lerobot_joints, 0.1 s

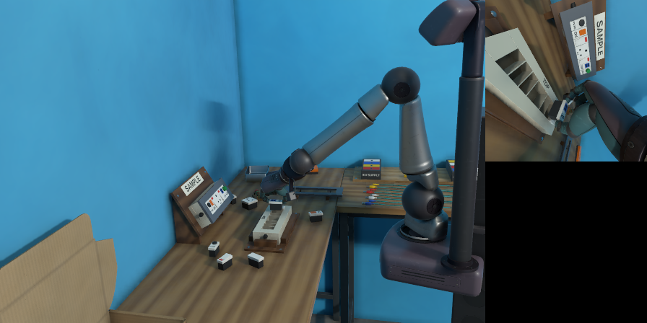R joints -45 14 -29 117 -69 28 49, 525 28 891, 15 -59 -79, 97 24 0, 26, tips 16 19 124, 16 74 125, 6 45 63, -10 43 56, -22 42 51. Torso joints 528. Base. Camera -152 1365 1465, 49 -83 -28, -87 -49 -7
{"j1.pos": -44.9, "j2.pos": 13.6, "j3.pos": -29.3, "j4.pos": 117.2, "j5.pos": -69.2, "j6.pos": 27.6, "j7.pos": 48.7, "grip.pos": 27, "thumb_x.pos": 15.8, "thumb_y.pos": 18.6, "thumb_z.pos": 124.0, "index_x.pos": 15.5, "index_y.pos": 73.6, "index_z.pos": 124.9, "middle_x.pos": 6.3, "middle_y.pos": 44.8, "middle_z.pos": 62.9, "ring_x.pos": -10.0, "ring_y.pos": 43.0, "ring_z.pos": 56.1, "little_x.pos": -22.0, "little_y.pos": 42.1, "little_z.pos": 50.9, "t1.pos": 528.1, "forward.pos": 0.0, "left.pos": 0.0, "turn_left.pos": 0.0}

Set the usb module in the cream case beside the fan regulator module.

{"j1.pos": -44.7, "j2.pos": 14.0, "j3.pos": -29.7, "j4.pos": 117.6, "j5.pos": -70.3, "j6.pos": 26.7, "j7.pos": 49.6, "grip.pos": 11, "thumb_x.pos": 16.2, "thumb_y.pos": 31.4, "thumb_z.pos": 122.0, "index_x.pos": 16.7, "index_y.pos": 61.9, "index_z.pos": 122.8, "middle_x.pos": 6.3, "middle_y.pos": 44.9, "middle_z.pos": 62.9, "ring_x.pos": -10.1, "ring_y.pos": 43.2, "ring_z.pos": 56.0, "little_x.pos": -21.6, "little_y.pos": 42.1, "little_z.pos": 50.7, "t1.pos": 528.1, "forward.pos": -0.1, "left.pos": -0.1, "turn_left.pos": 0.0}
